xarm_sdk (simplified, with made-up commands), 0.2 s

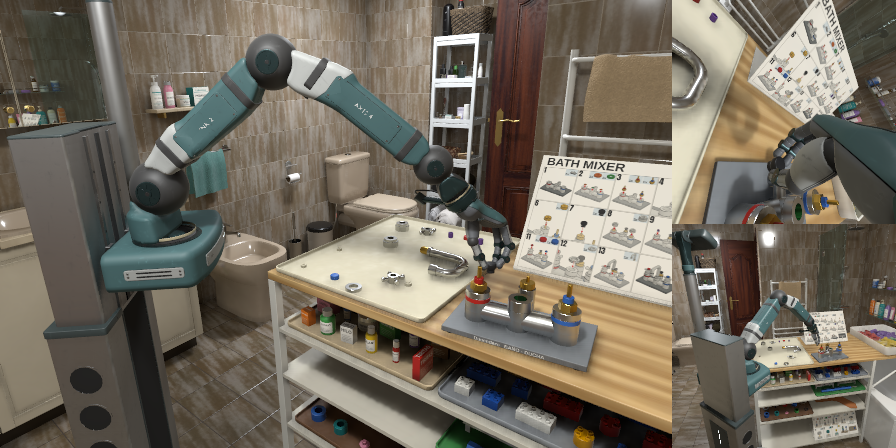R 722 -99 984, 5 -27 -96, 98 21 0, 14, tips 15 34 124, 24 64 125, 6 63 125. Base. Camera 358 -923 1359, 6 95 -31, 100 -8 -4
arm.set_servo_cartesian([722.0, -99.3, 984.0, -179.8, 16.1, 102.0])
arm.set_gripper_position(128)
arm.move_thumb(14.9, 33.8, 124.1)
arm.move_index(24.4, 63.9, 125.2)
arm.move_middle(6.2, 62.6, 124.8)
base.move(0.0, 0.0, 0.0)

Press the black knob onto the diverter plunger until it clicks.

arm.set_servo_cartesian([751.2, -139.0, 1009.9, -179.8, 16.1, 99.0])
arm.set_gripper_position(3)
arm.move_thumb(16.0, 45.5, 120.3)
arm.move_index(23.3, 56.9, 123.3)
arm.move_middle(6.2, 56.6, 122.8)
